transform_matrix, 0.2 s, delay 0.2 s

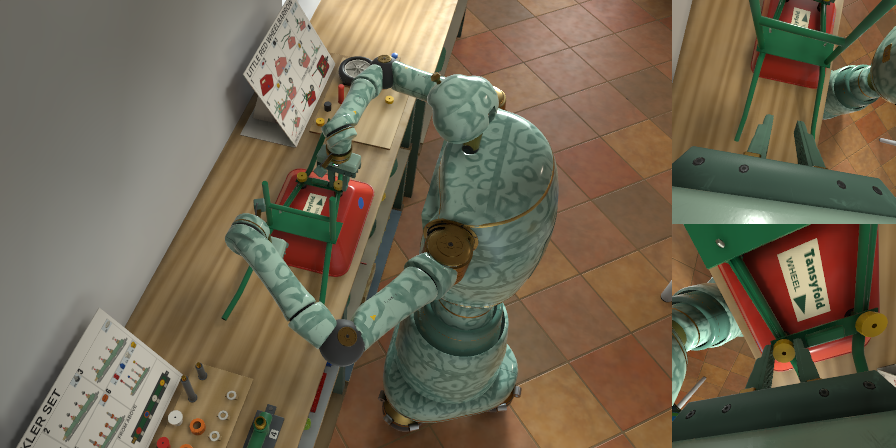R 416 -58 955, 0 0 -100, 100 -9 0, 28. L 474 297 1086, 0 -42 -91, -100 0 0, 30. Base. Camera 63 1087 2391, 18 -57 -80, -95 -30 0
right matrix: 0.088 0.996 -0.001 0.416 0.996 -0.088 0.000 -0.058 0.000 -0.001 -1.000 0.955; gripper: 0.028
left matrix: -0.003 -1.000 -0.004 0.474 -0.907 0.004 -0.421 0.297 0.421 0.002 -0.907 1.086; gripper: 0.030
base: 0.000 0.000 0.000

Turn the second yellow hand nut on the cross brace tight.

right matrix: 0.482 0.876 -0.002 0.415 0.876 -0.482 0.000 -0.058 -0.001 -0.001 -1.000 0.955; gripper: 0.000
left matrix: -0.003 -1.000 -0.004 0.474 -0.907 0.004 -0.421 0.296 0.421 0.002 -0.907 1.085
